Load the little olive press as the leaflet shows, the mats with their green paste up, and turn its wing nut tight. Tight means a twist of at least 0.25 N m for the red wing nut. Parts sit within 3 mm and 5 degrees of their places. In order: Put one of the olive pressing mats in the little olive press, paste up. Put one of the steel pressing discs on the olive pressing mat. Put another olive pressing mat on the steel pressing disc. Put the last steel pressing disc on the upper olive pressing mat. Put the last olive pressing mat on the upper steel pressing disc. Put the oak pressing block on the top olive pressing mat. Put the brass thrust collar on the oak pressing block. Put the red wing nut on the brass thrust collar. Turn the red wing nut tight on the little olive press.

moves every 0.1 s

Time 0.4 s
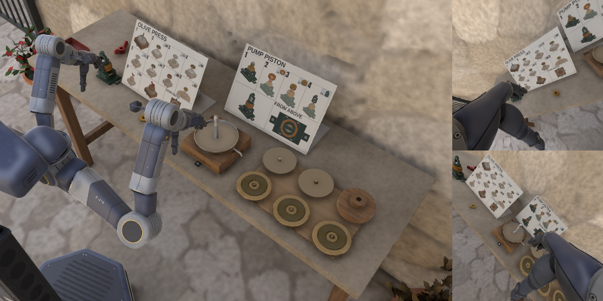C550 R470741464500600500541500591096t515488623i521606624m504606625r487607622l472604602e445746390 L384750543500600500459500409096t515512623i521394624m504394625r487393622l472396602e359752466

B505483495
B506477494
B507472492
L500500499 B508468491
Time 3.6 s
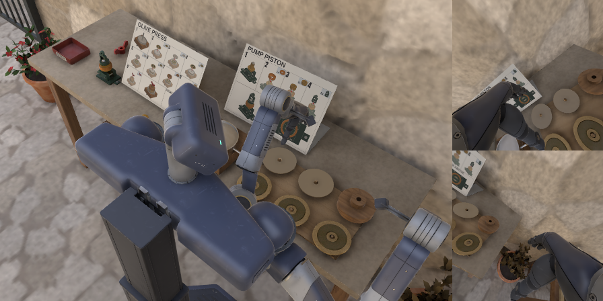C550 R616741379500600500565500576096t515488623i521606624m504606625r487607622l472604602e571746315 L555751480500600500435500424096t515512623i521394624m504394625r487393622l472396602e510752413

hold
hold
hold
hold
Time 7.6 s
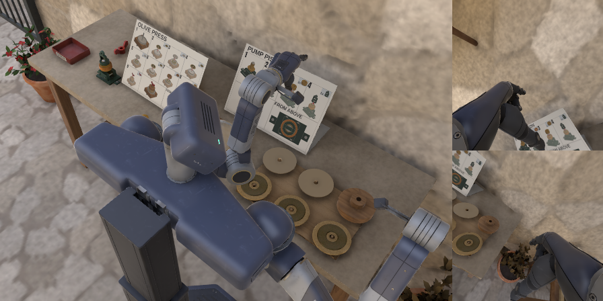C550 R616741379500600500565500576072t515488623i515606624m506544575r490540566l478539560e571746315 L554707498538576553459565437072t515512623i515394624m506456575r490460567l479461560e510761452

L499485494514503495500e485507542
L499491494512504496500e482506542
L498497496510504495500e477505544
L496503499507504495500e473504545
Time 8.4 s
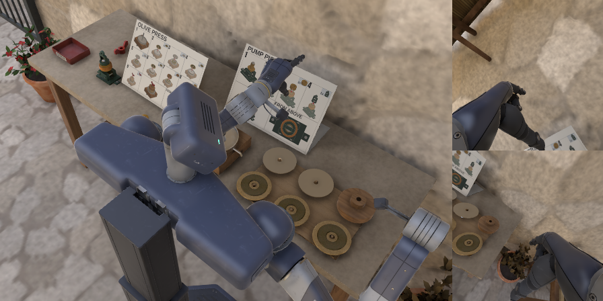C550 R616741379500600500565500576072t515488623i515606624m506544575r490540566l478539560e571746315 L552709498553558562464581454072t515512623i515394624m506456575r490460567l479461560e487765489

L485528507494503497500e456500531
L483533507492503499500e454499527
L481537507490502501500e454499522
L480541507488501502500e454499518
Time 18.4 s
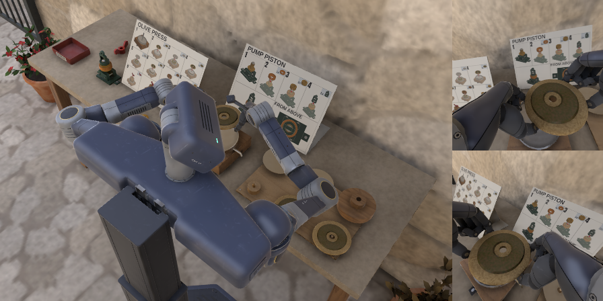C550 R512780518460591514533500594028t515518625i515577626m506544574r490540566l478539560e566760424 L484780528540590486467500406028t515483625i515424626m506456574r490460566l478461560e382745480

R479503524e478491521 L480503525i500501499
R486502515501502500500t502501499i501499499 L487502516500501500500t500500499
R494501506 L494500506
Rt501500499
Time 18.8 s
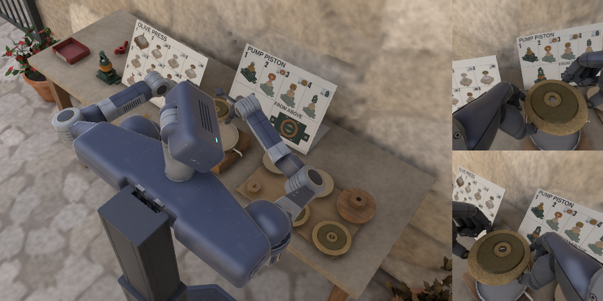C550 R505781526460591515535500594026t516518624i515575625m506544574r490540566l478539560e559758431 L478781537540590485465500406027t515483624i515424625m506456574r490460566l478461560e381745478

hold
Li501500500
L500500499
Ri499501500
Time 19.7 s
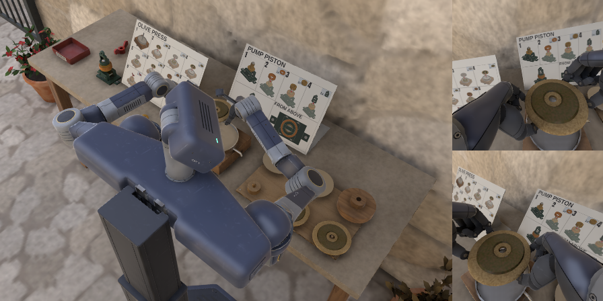C550 R505783526460591515535500594028t515517625i515576625m506544574r490540566l478539560e559759430 L478783537540590485465500406028t515483624i515423626m506456574r490460566l478461560e381746478

R503517497 L503516497
R501517498t500501500 L501517498
R500519498 L500519498i500500499
R500523498t501500500 L500523498e502511497
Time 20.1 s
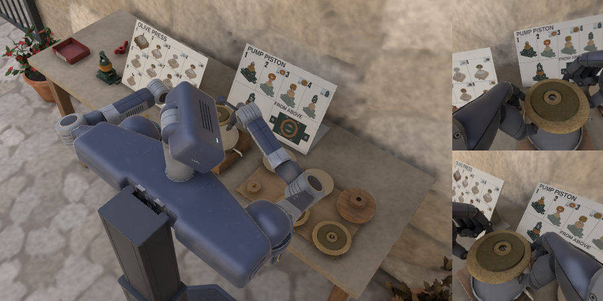C550 R506791526460591515535500594027t515518625i515576625m506544574r490540566l478539560e559763428 L479791536540590485465500406028t515483624i515424626m506456574r490460566l478461560e382751477

R500530499 L500530498e503513496
R500535499 L499535499
R500534499 L499534499
R499529499e496509497 L499529499
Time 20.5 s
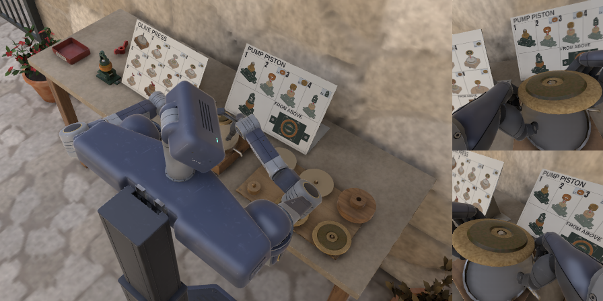C550 R506805526460591515535500594028t515517625i515576625m506544574r490540566l478539560e557769425 L478805536540590485465500406028t515483624i515424625m506456574r490460566l478461560e383758474

R499521499 L499521499
R500515498t500496500i500504500 L499514499t500504500i500496500
R502507498 L497507500
R504501497 L495502501
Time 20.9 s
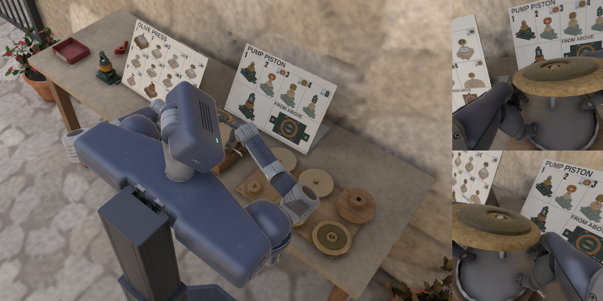C550 R506812526460591515535500594031t516515625i515579625m506544574r490540566l478539560e556771424 L478812537540590485465500406031t516485624i515421625m506456574r490460566l478461560e384761473

R506500496 L494500501
R506500497t499498499 L494500501t498502501
R504500498 L496500501
Rt498499500 L498500500i499500501
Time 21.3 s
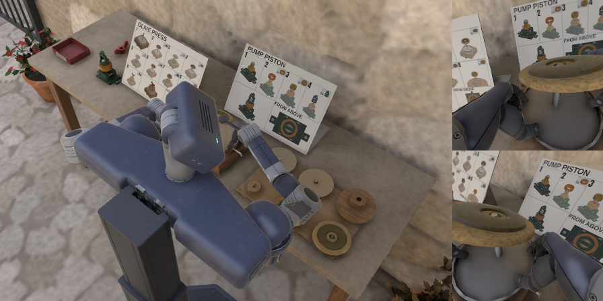C550 R508812525460591515535500594034t516513624i515580625m506544574r490540566l478539560e557771423 L476812537540590485465500406033t517486624i515420625m506456574r490460566l478461560e383761472

Lt496501500
hold
R499499499t499504500i500496500 L500500499t497497500i500504500
R497495500t500510499i501490499m500500499r500500499l500500499 L502496498t499494499i501507499
R495490501t501522497i502480497m500500497r500500497l501500497 L504491498t500482497i502518497m500500497r500500497l501500498e500494506
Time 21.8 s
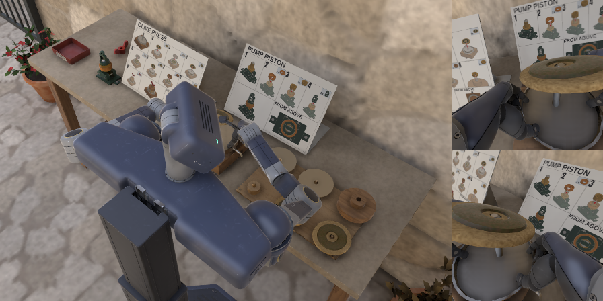C550 R508811525460591515535500594028t515517624i515576625m506544574r490540566l478539560e557771424 L476811537540590485465500406030t515485625i515424626m506456574r490460566l478461560e383761473

R494484502t502527494i503475494 L506485497t502472493i503527493l501500497
R494479501t499493501i499507501m500500502r500500501l500500501 L506480496t500503501i499495501m500500501r500500501l500501500
R497479499m500500502l500500502 L504479497m500500502r500500502l500500502
R499488498m500500502 L502487498t499516503i498483503m500500502l500500502
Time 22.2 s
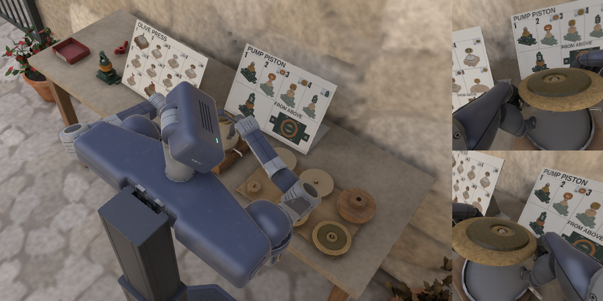C550 R505804526460591515535500594019t515523624i516571625m506544574r490540565l479539559e557768426 L478804537540590485465500406019t515477624i516429625m506456574r490460565l479461559e383757475

Rr500500501
hold
hold
R501491499 L500490498
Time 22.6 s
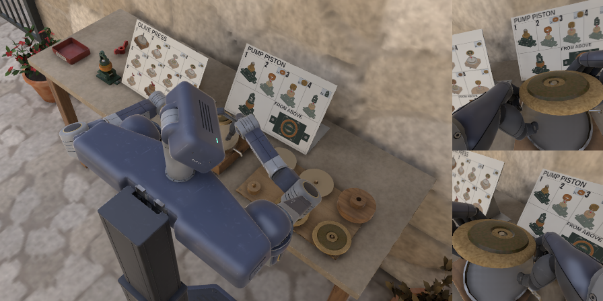C550 R505803526460591515535500594028t515517624i515576625m506544574r490540566l479539559e557768426 L478803537540590485465500406028t515483624i515424626m506456574r490460566l479461560e383757475

R501482499 L501481498
R501478498 L501478498
R500479498 L500479498500501501500
R500482499 L500482498
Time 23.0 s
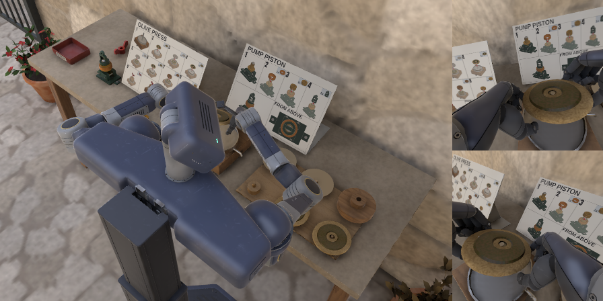C550 R506795526460591515535500594028t515517624i515576625m506544574r490540566l479539559e558765427 L478795537540591485465500406028t515483624i515424626m506456574r490460566l479461560e382753477

R500486499 L500486498500500500500
R500488498 L500489499e499492503
R500490498 L500490499
R500494498 L501493498
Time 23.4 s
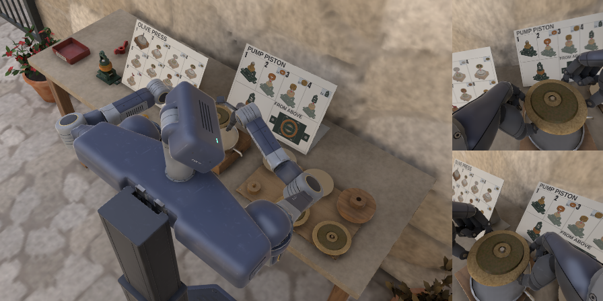C550 R506790526461591515535500593028t514517624i515576625m506544574r490540566l479539559e558763428 L478790537540591485465500406028t515483624i515423626m506456574r490460566l479461560e382750478

hold
R500498499500500500500t501501500
L500499499
hold
hold
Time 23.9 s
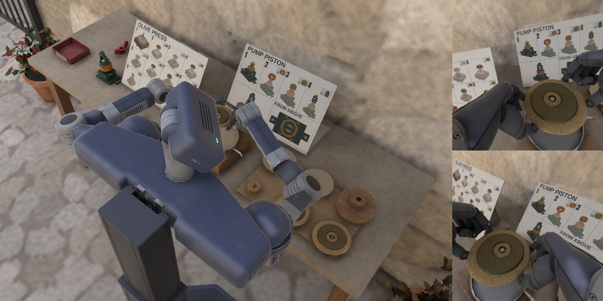C550 R506789527461591515535500594028t515517624i515576625m506544574r490540566l479539559e558763429 L478790537540591485465500406028t515483624i515423626m506456574r490460566l479461560e382749478

L500499498
Li500501500
Rt501501500
L500499498
hold
Rt502501500
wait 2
R500505498t501500500 L501504498
R499511498 L501510498
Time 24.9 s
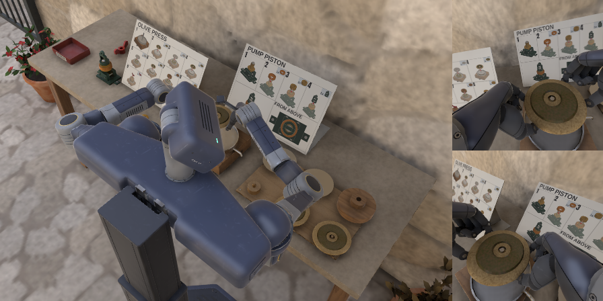C550 R506790526461591515535500594027t515517624i515576625m506544574r490540566l479539559e558763428 L478790537540591485465500406028t515483624i515424626m506456574r490460566l479461560e382750478

R500516498e499504498 L500516498i501501499
R500520499e499505497 L500520498
R500525499 L500525498
R500529498t501501500 L500528498
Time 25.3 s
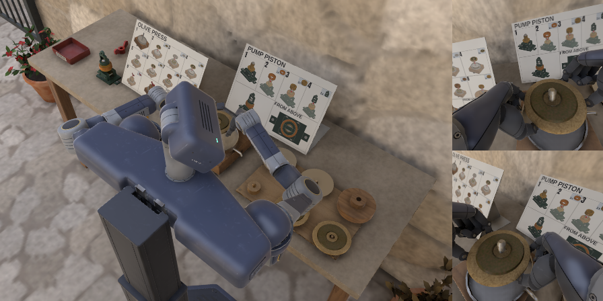C550 R506799527460591515535500594028t515517624i515576625m506544574r490540566l479539559e558766427 L478799536540591485465500407028t515483624i515424625m506456574r490460566l479461560e383755476

R500527498 L500527498
R500523498 L501523498i500500501e503510498
R500517499 L500518499
R501513499t500497500i500504500 L500512499t500504500i500496501
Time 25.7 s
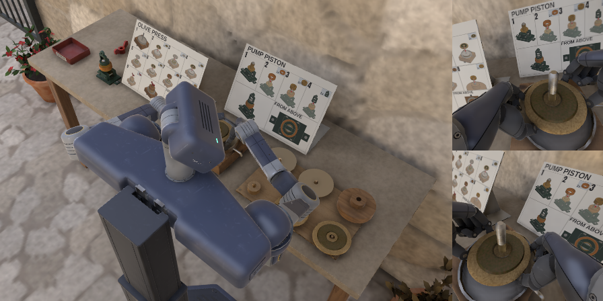C550 R506810526460591515535500594028t515517624i515576625m506544574r490540566l479539559e556771425 L478810536540591485465500406028t515483624i515423625m506456574r490460566l479461560e384760474

R503506498t500496500 L498506499i500496500
R505502496t500496500 L495501500i500496500
R506499496t501497500 L494499501
R505499496 L495499501
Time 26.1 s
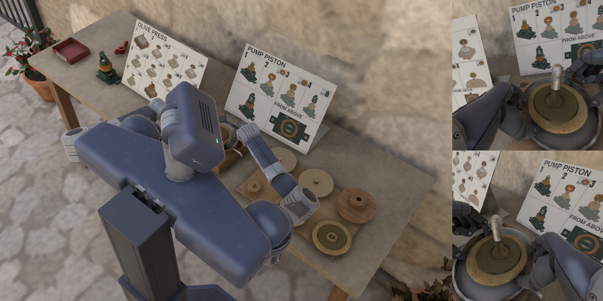C550 R507812526460591515535500593033t515513624i515580625m506544574r490540566l479539559e556772423 L477812537540591485465500406034t515486624i515419626m506456574r490460566l479461560e384760473

R503499497 L497499500i500501500
Rt499501500
hold
hold
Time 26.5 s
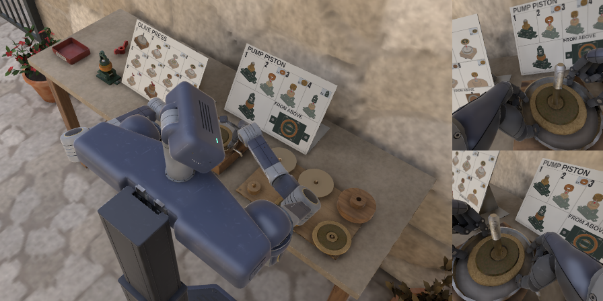C550 R508812525461591515535500594034t515513624i515580625m506544574r490540566l479539559e557772423 L476812537540591485465500406034t515487624i515419626m506456574r490460566l479461560e383760473

R502487498e505492503 L498487499
R504473498 L497473500
R503459498 L498458499e494478506
R501449497 L500449498e494473509
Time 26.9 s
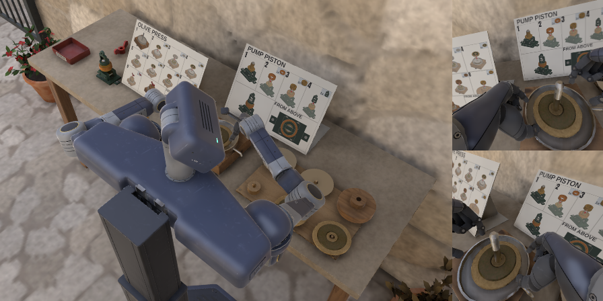C550 R509799525461591515536500593033t515513624i515580625m506544574r490540566l479539559e560768424 L475798538540591485465500406034t515487624i515419626m506456574r490460566l479461560e381755474

R504445496 L504446496e497471512
R510449493 L511449493e501472515
R524461484500503500500 L527461488500503500500e508478522
R537475475500506500500 L541475483500507500500e518487530
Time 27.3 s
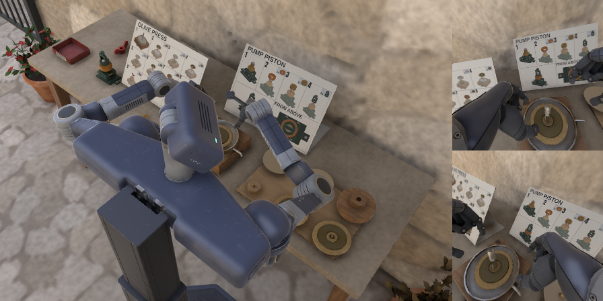C550 R514781522461591516537500593033t515513624i515580625m506544574r490540566l479539559e565760425 L480781535539591485463500407034t515487624i515419626m506456574r490460566l479461560e382743481

R545489470500507500500 L549489479500508500500e525495533
R547499469499507500500 L551499478500507500500e529499533
R546508470499507500500 L550507480500507499500e534501532
R544514473500507500500 L549513482500507499500
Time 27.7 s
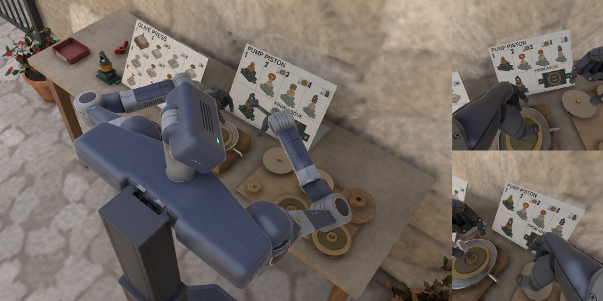C550 R537780508463591520548500588033t515513624i515580625m506544574r490540566l479539559e576765412 L505780526537591479452500413034t515487624i515419626m506456574r490460566l479461560e394741495

R542522476500507500500 L547521485500507500500
R540529479500507500500 L545529487501507500500
R537536483500507500500e501521468 L543535491501507499500e537519516
R534539485500507500500e498519471 L540538493500507499500e536519512
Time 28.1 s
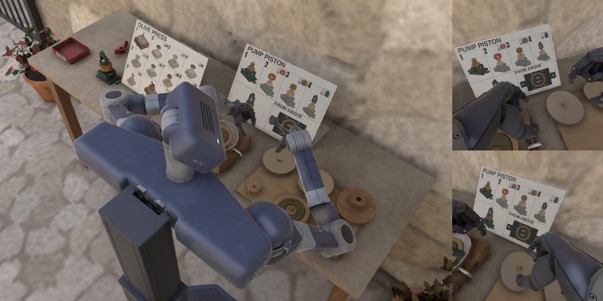C550 R554794501465591525557500582033t515513624i515580625m506544574r490540566l479539559e578774397 L524794521535591475442500418034t515487624i515419626m506456574r490460566l479461560e410748504

R533540486500507500500e494519473 L537540495500507500500e536520509
R531539488500507500500e492518477 L535539495501506500500e535520506
R524532490500505500500 L528532496501505500500e529516503
R517523492500504500500 L520522497501503500500e521510502
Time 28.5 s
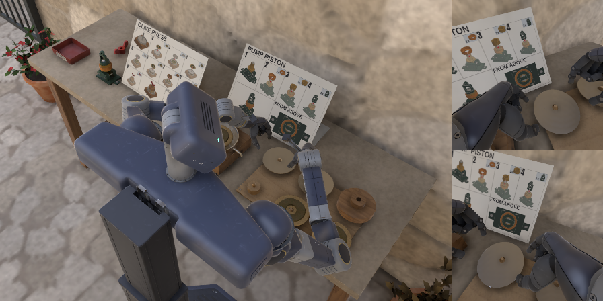C550 R565808497467590527564500577033t515513624i515580625m506544574r490540566l479539559e575782386 L537808520532591472436499423034t515487624i515419626m506456574r490460566l479461560e425756507

R509511495 L509511499
L502503499500500499500
hold
hold
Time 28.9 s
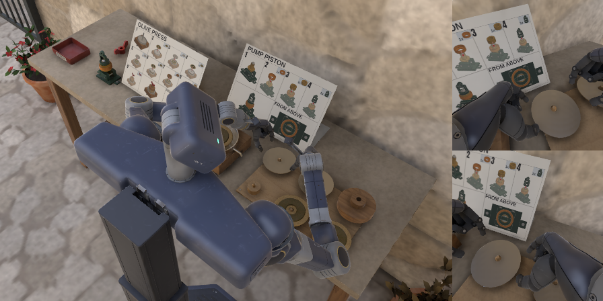C550 R567811496468590528565500576033t515513624i515580625m506544574r490540566l479539559e574783384 L540811519532591472435500424034t515487624i515419626m506456574r490460566l479461560e427757507

hold
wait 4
L499499500
hold
hold
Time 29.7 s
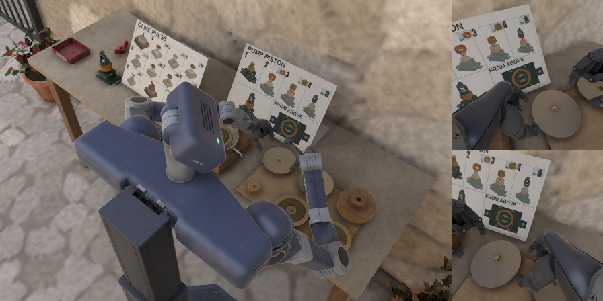C550 R567811496468591528565500576033t515513624i515580625m506544574r490540566l479539559e574783384 L540811520532591472435500424034t515487624i515419626m506456574r490460566l479461560e427757507

hold
R499508501t500503500i500498500 L499508500t500499500i500501500
R499518502t501512499i501489499m500500498r500500498l500500499 L499517501t501491499i501509499m500500499r500500499l500500499
R499524502t500503500i500497500m500500501r499500500l501500500 L499524501t500497500i500503500m500500501r500500501l501500500
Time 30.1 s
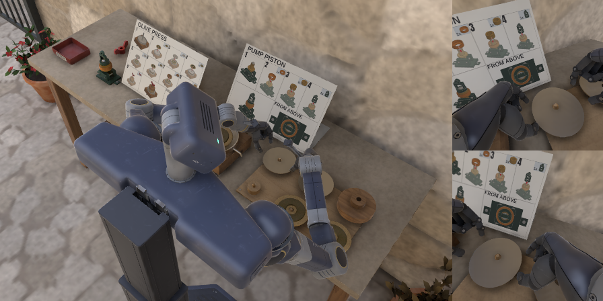C550 R567816497468591528565500576024t515520624i515574625m506544573r490540565l479539559e573784384 L539816520532591472435500424027t516482624i516425625m506456574r490460565l479461559e427759507

R499525501t501512498i501488498m500500499r500500499l500500499 L499525501t500492499i500507499m500500499r499500500
R499522500t500497501i500503501m500500501r500500501l500500501 L500522500t499501500i499499500m500500501r500500501l500500501e505508497
R498518499 L500518498
R497510501t499494501i499506501 L502510496
